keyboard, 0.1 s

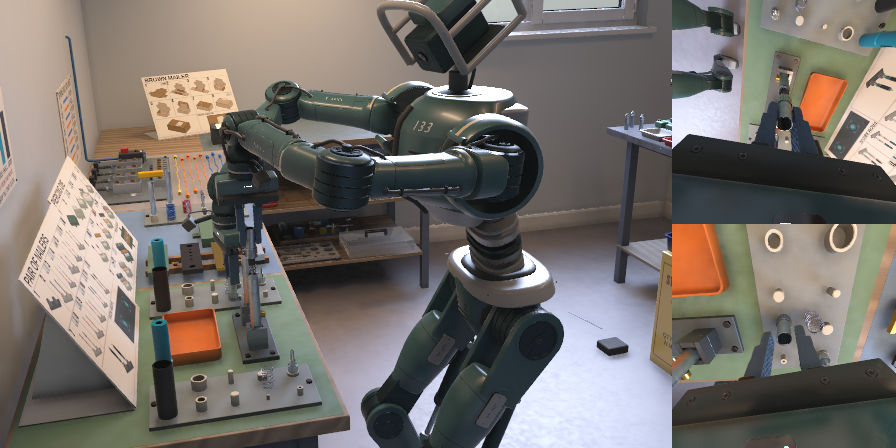R -252 652 1555, 0 100 0, -39 0 92, 29. L -176 479 1329, 0 100 0, -97 0 -23, 18. Base. Camera 1498, -1 33 95, 100 3 0

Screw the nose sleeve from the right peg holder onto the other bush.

R> f5 L> f4 x18
